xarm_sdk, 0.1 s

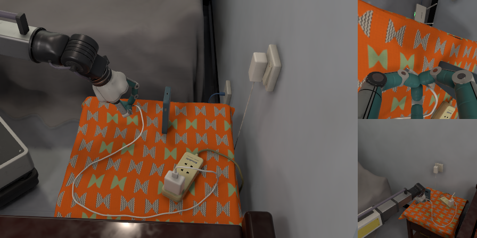R 630 451 624, 13 44 -89, 84 42 33, 0, tips 0 -4 132, 9 5 133, -9 5 133. Camera 1221 9 1382, -45 50 -74, 69 72 6
arm.set_servo_cartesian([629.7, 450.9, 623.9, 159.4, -18.1, 123.3])
arm.set_gripper_position(2)
arm.move_thumb(0.0, -3.9, 131.7)
arm.move_index(9.3, 4.5, 132.8)
arm.move_middle(-9.2, 4.6, 132.7)

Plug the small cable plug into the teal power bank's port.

arm.set_servo_cartesian([640.1, 447.9, 638.5, 150.5, -17.1, 127.0])
arm.set_gripper_position(3)
arm.move_thumb(0.0, 0.0, 128.9)
arm.move_index(1.4, 1.1, 127.7)
arm.move_middle(-1.1, 0.8, 126.7)
